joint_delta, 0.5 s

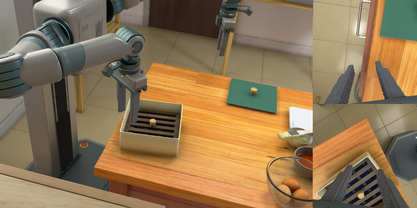R joints 127 62 -109 126 -68 90 0, 451 -317 154, 0 1 -100, -89 46 0, 56. L joints 110 54 -100 103 -77 93 -107, 583 334 119, -1 0 -100, 42 -91 0, 48. Torso joints 651. Base. Camera 886 -1200 917, -29 75 -59, 91 40 7

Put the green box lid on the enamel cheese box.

R566688495513485633365500 L446324487261490457507505 T501 B500500500
